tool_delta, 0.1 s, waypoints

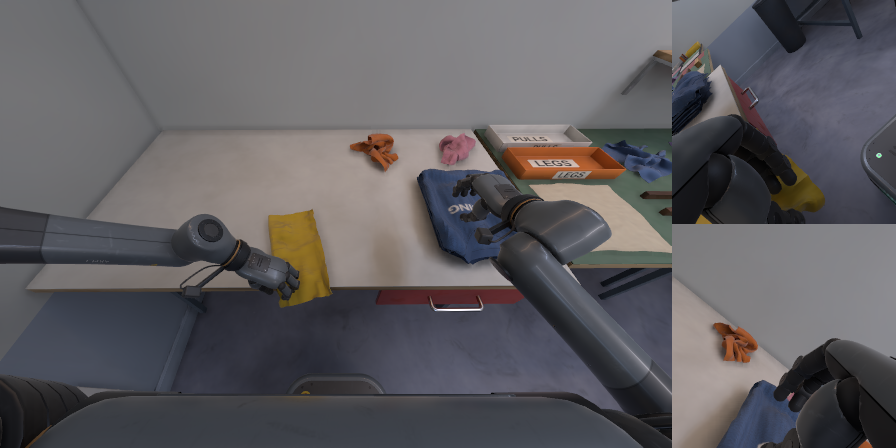R 299 393 371, -2 90 43, -5 -43 90, 40, tips 17 18 124, 26 75 125, 6 75 124, -15 75 121. L -141 536 215, 2 100 1, -99 2 12, 24, tips 16 -26 123, 25 -65 124, 6 -68 124, -14 -67 121. Base. Head 0 52. Camera 1358, 0 78 62, 100 0 0

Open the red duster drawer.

R500500500500500500499t500500500i500500500m500499500r500500500 L499502491501500499502t501501501i501497501m500499500r500499500 B500500500 E501500
